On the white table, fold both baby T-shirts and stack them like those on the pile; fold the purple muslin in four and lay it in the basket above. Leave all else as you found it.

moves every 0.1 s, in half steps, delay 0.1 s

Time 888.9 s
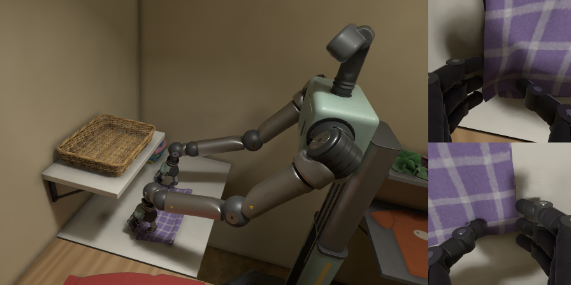C531 R469745537478597504404478519036t500472645i523526646m500526647r477526647e569663530 L455746462478597506593523471036t500528645i523474646m500474647r477474647e543663418

hold
hold
L503498501
R500494500502500503500 L497496502502500503500t500504500i500497500m500496500r500496500
R494492501502500511500 L489494504504500511500i500496500
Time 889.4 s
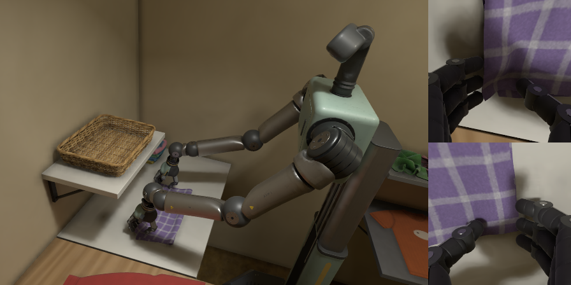C531 R469745537478597505404477519036t500472645i523526646m500526647r477526647e569663530 L455746462478597507593523471036t500528645i523474646m500474647r477474647e543663418

R497488502502500515500 L488488503505500513500
R503480501503500512500 L497480502504500511500
R506476499502500508500 L503472501503500510500
R506474499501500506500 L505472497502500508500
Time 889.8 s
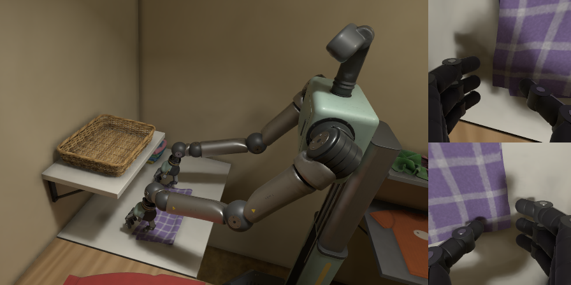C531 R468742537469595506407469518036t500472645i523526646m500526647r477526647e574666530 L453743463470595510591531472043t500531645i523470646m500470647r477470647e545665415

R522474501501500506500 L507474500500502504500
R544472504 L515482505497506502500
R563470505500500504500 L521486509496510500500
R567468505 L524488509496512500500
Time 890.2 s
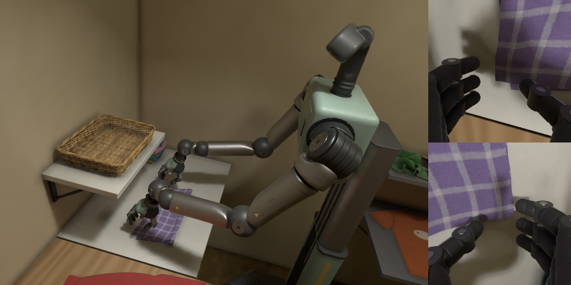C531 R474737537466594507408465518036t500472645i523526646m500526647r477526647e583671531 L455739463468594510589534469043t500532645i523470646m500470647r477470647e548667412

R570470506501500502500 L524488509496514500500
R566470506501500502500 L524488509495514499500
R564476507499500503500 L521488509495512499500
R565482509499500503500 L521488509495512499500
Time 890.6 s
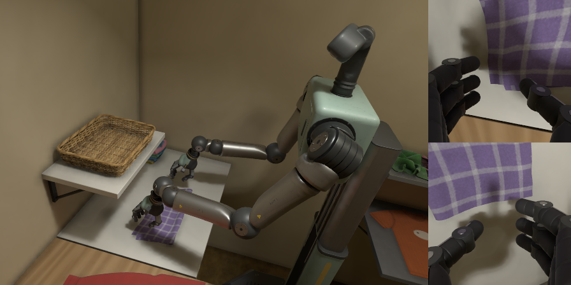C531 R488730539464593507409463518036t500472645i523526646m500526647r477526647e599678531 L460737466469595510585532459043t500532645i523470646m500470647r477470647e550668411

R566486510501500502500 L523490508496512500500
R567484512501500502500 L524488509496512500500
R565484513501500502500 L524488509495512499500
R564486511501500502500 L521488509496512498500e497498502
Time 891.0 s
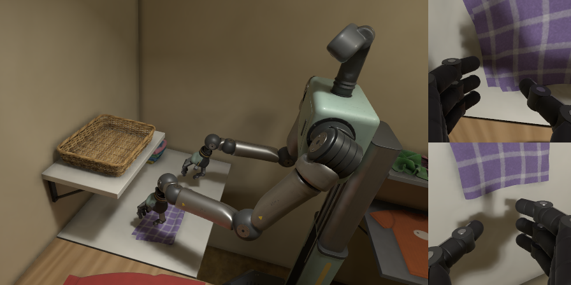C531 R502727541462592507410461518036t500472645i523526646m500526647r477526647e614681530 L464735468470595509581530450043t500532645i523470646m500470647r477470647e552670411

R565486513502500503500 L521490509497512499500
R566486510 L521488509496512500500
R566484510499500503500 L524488509495512499500
R568484509499500503500 L524488509495512499500
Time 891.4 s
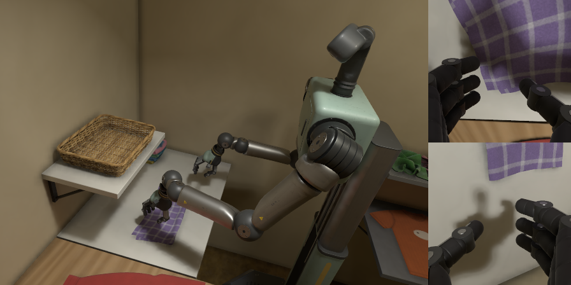C531 R516724544460591508410459517036t500472645i523526646m500526647r477526647e628681529 L469732470472596508577528442043t500532645i523470646m500470647r477470647e553670411

R552488509 L523490508495512499500
R525494504 L521488509496512500500
L516492507497510499500
L507496505
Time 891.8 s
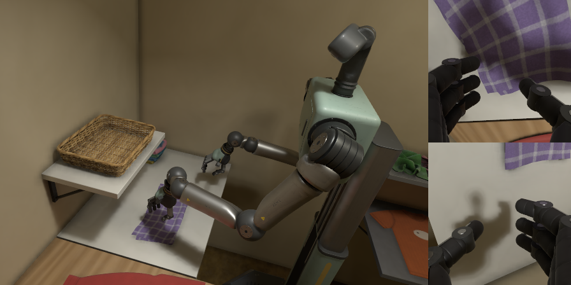C531 R525722545459591508411458517036t500472645i523526646m500526647r477526647e637680523 L473730471473596507571525435043t500532645i523470646m500470647r477470647e555671412

hold
hold
hold
hold
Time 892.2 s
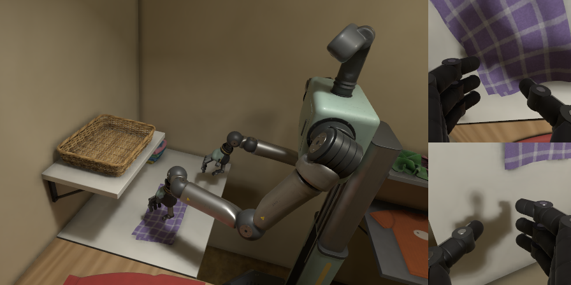C531 R525722546459591508411458517036t500472645i523526646m500526647r477526647e637680523 L474730472473596507571525434043t500532645i523470646m500470647r477470647e555671412

hold
R499500498
L502498499
hold
